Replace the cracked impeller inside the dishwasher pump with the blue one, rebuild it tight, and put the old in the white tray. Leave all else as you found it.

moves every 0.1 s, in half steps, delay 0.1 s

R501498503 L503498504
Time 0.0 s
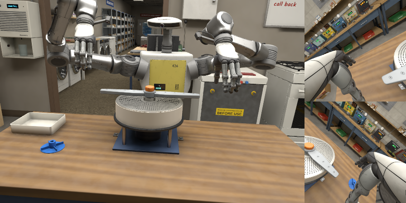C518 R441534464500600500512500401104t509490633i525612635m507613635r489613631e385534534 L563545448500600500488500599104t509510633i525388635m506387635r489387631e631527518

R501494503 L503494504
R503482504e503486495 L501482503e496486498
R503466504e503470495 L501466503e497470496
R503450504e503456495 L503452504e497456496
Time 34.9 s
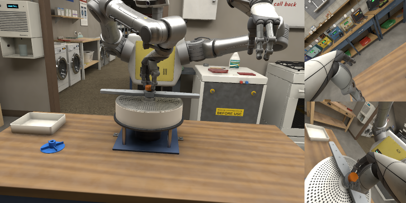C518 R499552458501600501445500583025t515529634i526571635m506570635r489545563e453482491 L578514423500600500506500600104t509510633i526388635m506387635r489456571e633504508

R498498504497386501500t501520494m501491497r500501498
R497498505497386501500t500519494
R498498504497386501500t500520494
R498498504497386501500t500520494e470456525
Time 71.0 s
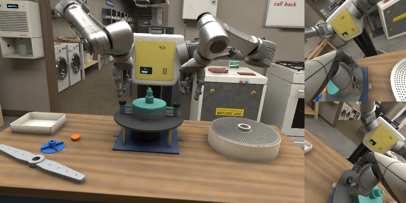C518 R472558459499600500508501600049t513518634i526583636m507583635r489544571e420484493 L537557455499600500537501407058t513487634i525412636m506412635r489457571e610520486

R507510508501512498500 L448500506498570499500e410440470
L460504505500556500500e424452479
L475508506500538500500e450470489
L487512505500522500500e468484493
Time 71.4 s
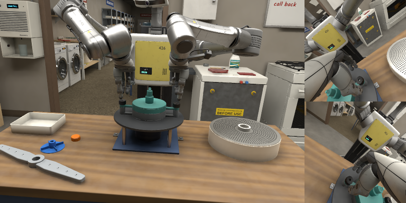C518 R473560460500600500515500599049t513518634i526583636m507583635r489544571e419486494 L526558456500600501489500401058t513487634i525412636m506412635r489457571e590508479

L494510504498510499500e482492496
Le488494497
R501500503
L501498503500500500500
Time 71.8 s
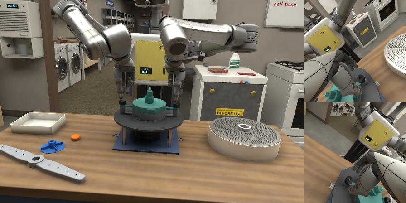C518 R473560460500600500515500599049t513518634i526583636m507583635r489544571e418485494 L525560457500600500485500401058t513487634i525412636m506412635r489457571e589506479

hold
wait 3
L498500504
R498498504
hold
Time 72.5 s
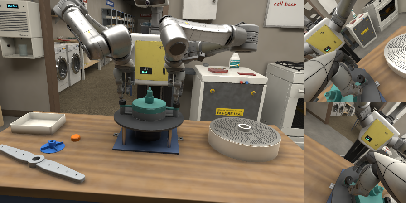C518 R473560460500600500515500599049t513518634i526583636m507583635r489544571e418485494 L525560457500600500484500401058t513487634i525412636m506412635r489457571e589506479

L499498502
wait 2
R499508502t501505500i500496500m500496500 L498508504t501496500i500503500m500504500e494498499
R497518501t501506500i500495500m500495500 L498516504t501495500i500505500m500505500e492498498
R496526503t501506500i500495500m500495500 L499524502t501495500m500505500e492498498
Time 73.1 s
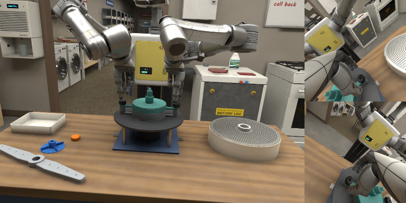C518 R473561460500600500515500599045t514520634i526581636m507581635r489544571e418487493 L525561457500600500485500401055t513485634i525413636m506414635r489457571e588506479

R499526502t501505500i500494500m500495500 L499524502t501496500i500506499m500505500e492500498
R501522503t501504500i500494500m500495500 L501520503t501496500i500506499m500505500e495504497
R501516503t501504500i500494500m500495500 L501514503i500506500m500505500e495506497
R501508503t501504500i500494500m500495500 L501508503t501497500i500504500m500505500e498506499
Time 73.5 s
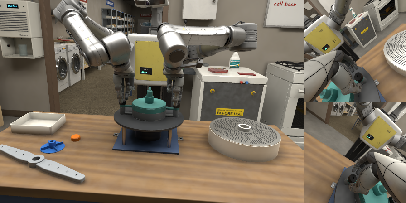C518 R472566460500600500515500599032t515526634i526574636m507575635r489544571e418489492 L525566457500600500484500401043t514479634i525421635m506420635r489457571e588506479

Rt501504500i500494500m500495500 L501504503t501497500i500504500m500505500e495506497
R499500502t501504500i500494500m500495500 Lt501496500i500505500m500505500e498506499
Rt501504500i500494500m500495500 Lm500505500
Rt500499500i500499500m500495500 Lt501496500i500504500m500505500
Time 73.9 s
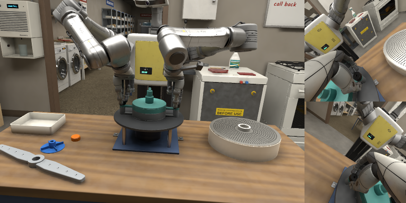C518 R472567460500600500515500599022t515530634i526568636m507569636r489544571e418489492 L525567457500600500484500401033t514476634i525426635m506427635r489457571e588506479

Rt501507498i499495498m500497498 Lt501496500i500505500m500505500
Rt502522493i498489496m500491495r500500497 Li500505500m500505500
Rt504534486i497483493m499485492 L499500502t501496500i500505500m500505500
Rt503531488i497484494m499486494r500500497 Li500501500m500501500
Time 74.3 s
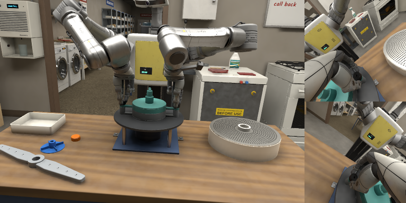C518 R472567460500600500515500599020t515531634i526567636m507568635r489544571e418489492 L525567457500600500485500401024t515472634i525431636m506432636r489457571e588506479

Rt503530488i497483494m499485494r500500497 Lt501496500
Rt503531488r500500497 Lt500495499i499504499m500504498
Rt503531487r500500497 Lt501482495i498512497m500511496r500500498
R501498503500494500500t503532487i497482493m500485493r500501497 L501500503500494500500t503470489i497518494m499517492r500500497
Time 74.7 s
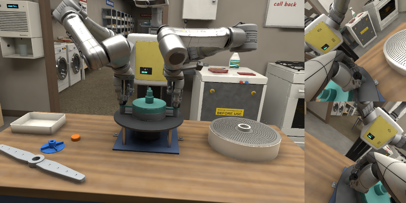C518 R472567460500600500515500599018t516533634i526566635m506567635r489544566e418489492 L525567457500600500484500401021t515469634i526432636m506433636r489457571e588506479

R501498503500488500500t503533487r500501497 L499498502500486500500t504466486i497520492m499518491r500500497
R501498503500474500500t503533486m500484493r500501497 L500498500500474500500t504465486m499518492r500500497
R501498503498458499500t503534486i496482493r500501497 L501498503499458502500t503466485i497520492r500500497
R500498504498430499500t503534486 L501498503499432502500t503466486r500500497
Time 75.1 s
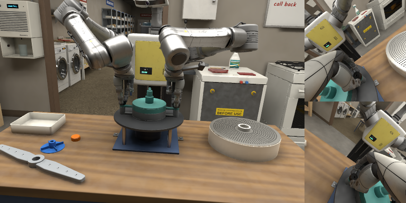C518 R472567460501600500502500600017t516533634i526566635m507567635r489545562e421489491 L525567457501600500498500400017t516467634i526433635m505436635r489456567e591506480

R500500504499406502500t503534486r500501498 L501498503500406500500t503466486m501516492r500499497
R501500503499394502500t503534486 L501498503500392500500t503466485r500499497
R501498503499390502500t503535486 L501498503500390500500t503466485r500499497e585482545
R500500504499390502500t503534486 L503500504499390502500t503466485r500499497
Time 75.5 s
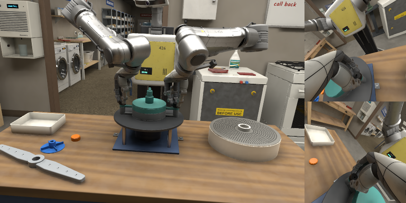C518 R472567460501600500441500581018t516532634i525566635m507567635r489546560e430486490 L525567456501600500560500420017t516468634i526434635m506436635r489455563e606504487

R500500504499390502500t503534486e523464511 L503500504498390499500t503466485e575460561
R500500504500390500500t503535485 L502500505498390499500t503466485r500499499
R497500505500392500500t503534486 L502500505500392500500t503466485r500499499e541434558
R497500505500404500500t503534486 L502500505499406502500t503466485
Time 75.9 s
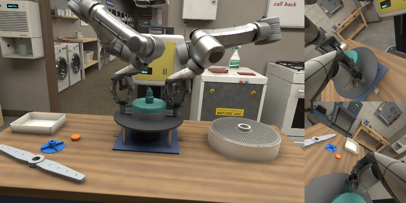C518 R473567460500600500403500525018t516532634i525566635m507567635r489546560e433480492 L525567456501600500597499475017t516468634i526433635m506436635r489455561e617497496

R497500505500420500500t503534486 L502500505500420500500t503466486
R497500505500430500500t503534486e476478517 L499500506500430500500t503466486
R497500505498430499500t503535485 L498500508500432500500t503466486e510496512
R497500505498428499500t503535485 L498500508498430499500t503466485e519534498
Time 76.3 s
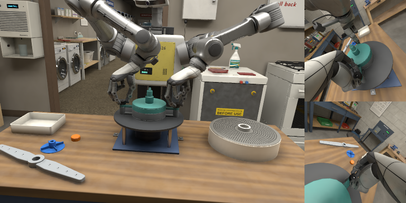C518 R473567460500600501406500466018t516532634i525566635m507567635r489546560e428475496 L525567456500600501594500535017t516468634i526433635m506436635r489454560e620484505

R497500505500426500500t503534486 L498500508498426499500t503466486
R497500505501414498500t503534486 L497500507500414500500t502467486
R497500505501400498500t503534486 L497500507500400500500t502467486
R496500505499392497500t503534486e402508541 L495500506501392498500t502466486e438498450
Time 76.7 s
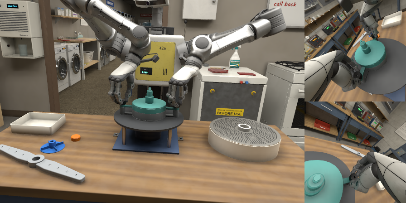C518 R473567460499600501445500416018t516532634i525566635m507567635r489546560e413472503 L526567456499600500555500584017t516468634i526433635m506436635r489454560e621491502

R496500505499390497500t503534486 L495500506501392498500t502467486e412482444
R496500505499392497500t503534485 L495500506499394497500t502466485e398474444
R496500505501396498500t502534485 L494500504499396497500t502466486e394476449
R496500505501410498500t502534485 L494498504499410497500t502466485
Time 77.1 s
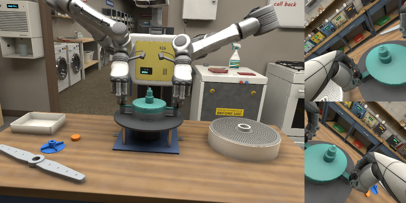C518 R473567460499600500509500400018t516532634i525566635m507567635r489546560e399474510 L526567456499600500491500600017t516468634i526433635m506436635r489454560e608488494

R496500503499426497500t502534486m499484492 L495498502501426498500t502466486
R496498503500446496500t502533486 L495498502501446498500t502466485
R496498503500464496500t502533486 L496498503501466498500t502466486
R497500501501482498500t502533486 L495498502499482497500t502466485
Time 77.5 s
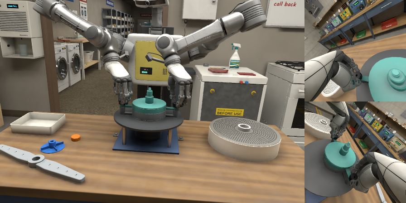C518 R473567460499600500562500421018t516533634i525566636m507567635r489546560e385483516 L526567457500600500438500579017t516468633i526433635m506436635r489454560e592484488

Rt502533486 Lt502466485
Rt502534486 L496498500500498500500t502466485m500516492
R496498503501500498500t502534486 Lt502466486
Rt502534486 Lt502466486
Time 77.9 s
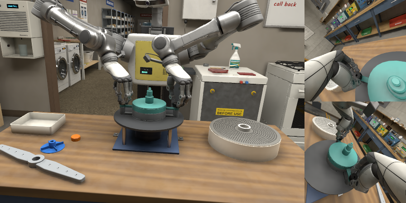C518 R473567460499600500566500425018t516533634i525566636m507567635r489546560e385484516 L526567457500600500434500575017t516468633i526433635m507436635r489454560e590484487

Rt502533486 Lt502466485
Rt502532487m499485493 Lt502468487i497519493m499515493
Rt500516495i499491497m499492497 Lt500484495i498509497m499507497
R497498501500502500500t500499500i500501500m501500500 Lt500501500i499500500m500501500
R497498501500504500500m500501500 L496498500500506500500i499499500m500499500
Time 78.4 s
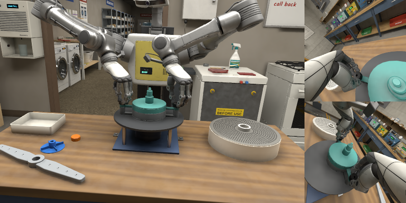C518 R473567460500600500566500425018t516533634i525567636m506567635r489546560e384485516 L526567457500600500434500575017t516468634i527433635m507436635r489454560e590484487

R496500503500506500500 L495500502500508500500i500499500
R498500504500514500500t500500499i499500500m500500499e512484497 L496500503500514500500t500500499i500499500m500500499e507500503
R498500504500526500500t500499500i500501500m500501500 L496498503500524500500t500501500i500499500m501499500
R500500504502546501500t499495500i499505500m500505500r500499501e529480485 L499498502500548500500t499505500i500495500m501496499r500501501
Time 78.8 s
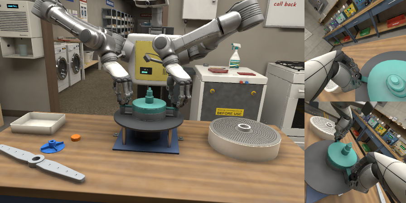C518 R472567460500600499562500422022t515531634i526569636m507569635r489546560e386483516 L525567457500600500438500578022t515470634i526431636m507432636r489454560e591484488

R500500504502570501500t499492500i500509499m500510500r500498505 L499498502499572502500t499507501i500492500m500490499r500502505
R502498501499590502500i499510499m500510500r500499506 L501500503499590502500m500488499r500503507
R504496500499602502500t499497500i500506499m500504500r500499506 L503500504499602502500m499492500r500502507e602530543
R504496502499608502500i500501500r500499506 L505500503501608503500t500501500m500498500r500500506
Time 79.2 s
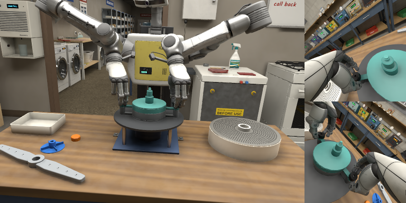C518 R472567460500600500512500401040t514523633i525579635m507579635r489545565e398476510 L524567457501600500488500599038t514476634i526423636m507421635r489457566e609488494

R504498502501612503500i501498500m500498500r500499505 L504498502501612503500i499499500m500502500r500500504e589520554
R501498503501610503500 L502498501499610502500t500499500
R501500503501600503500r500500502 L499498502499602502500r500500501
R500500504501590503500 L499498502501592503500r500500501e506464525
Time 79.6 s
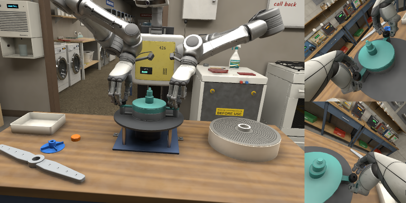C518 R473567460501600500439501420038t514524634i526578635m507578635r489544570e417474500 L525567457501600500561499579038t514477634i525422636m507422635r489457571e622490503

R500500504501584503500e568512471 L497496501501582503500
R498500504502576501500e560508478 L499494497499574502500e479472498
R498500504502572501500 L498496499499568502500e495526482
R499498502502576501500 L497498501500576500500e508576466
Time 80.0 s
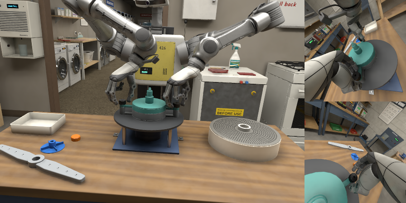C518 R473567460500600500408500461038t514524634i526578635m507578635r489544571e426475497 L525567456501600500592499540038t514476634i525422636m507422635r489457571e620484505

R499500502502588501500 L498498504503590499500
R500500500502600501500 L498498504503604499500
R497500501500608500500 L496496505502610501500
R496498503500610500500e498542481 L496498505502612501500e427556431
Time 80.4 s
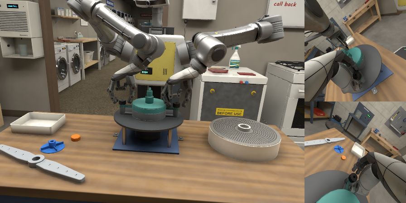C518 R473567460500600500405500531038t514524634i526578635m507578635r489544571e432483491 L526567456500600499595500470037t514476634i525422636m507423635r489457571e617502494

R496500503501610498500 L496498505501614498500
R498500504501610498500 L496498505501614498500e401532439
R496500503501612498500 L498498504500614496500e398516448
R496498503501604498500 L499498502500604496500e406502461
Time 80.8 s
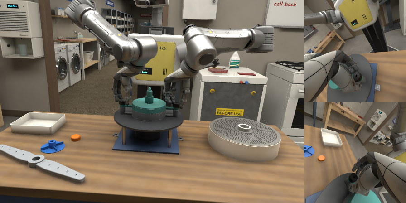C518 R473567460500600500455500589038t514524634i526578635m507578635r489544571e426489490 L525567457498600500545501411037t514476634i525422636m507422635r489457571e600508483

R496498503501584498500 L499498502500586496500
R498498504501560498500 L499498502500562496500
R501500503498540499500 L504498502499540497500
R501500503498522499500 L504498502499524497500
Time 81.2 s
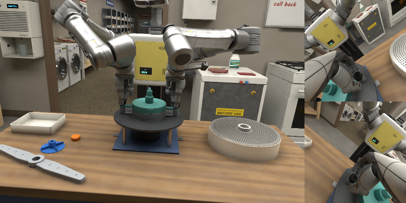C518 R472567460500600501509499600038t514524634i526578635m507578635r489544571e418491491 L525567457499600501492501400037t514476634i525422636m507422635r489457571e590509479

R501498503
R499498502501502498500
hold
hold
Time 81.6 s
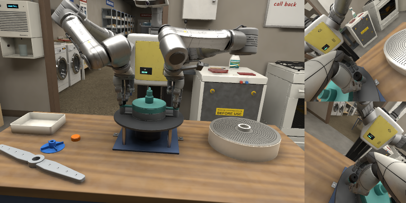C518 R472567460500600500516499599038t514524634i526578635m507578635r489544571e417492492 L525567457500600501485501401037t514476634i525422636m507422635r489457571e588509479

R501498503t500502500i500498500m500497500 L502500501t500497500i500504500m500502500
Rt501504500i500496500m500495500 Lt501495500i500506500m500504500
R501498503500498500500i500496500m500495500 L502500501498498499500i500506499m500504500
R501498503t500503500i500496500m500495500 Lt501496500i500506499m500504500
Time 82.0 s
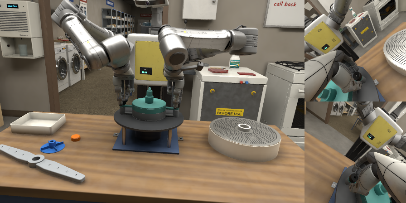C518 R472567460500600500515499599033t515526634i526575635m507574635r489544571e417492492 L525567457500600500485500401031t515473634i525427636m507425635r489457571e588509479

R501498503498498499500t500503500i500496500m500495500 L501498503500498500500t501496500i500506500m500504500
R501498503498496499500i500496500m500495500 L500498504500498500500t501496500i500504500m500504500
R501498503500494500500t500503500i500496500m500495500 L499498502500494500500t501496500i500501500m500505500
R501498503499490502500t500503500i500496500m500495500 L499498502500490500500t500501500i500499500m500504500
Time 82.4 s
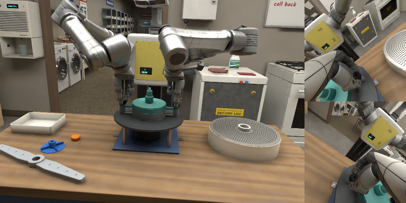C518 R473567460501600500513500599024t515529634i526571635m507569636r489544571e417492492 L525567457500600500487500401023t515470634i525432636m507430635r489457571e589509479

R499498502499478502500t501503500i500496500m500500499 L499498502500476500500m500505500e509494504
R499498502500460500500t500499500i500495500 L501500503500460500500t501494498i500504499m500501499
R501500503500432500500i500495500 L501498503499432502500t501485496i499507498m499504497r500500497
R501500503500406500500t500504499i499499499m500497499 L502500501499406502500t502479494i499510497m499507496e567494526
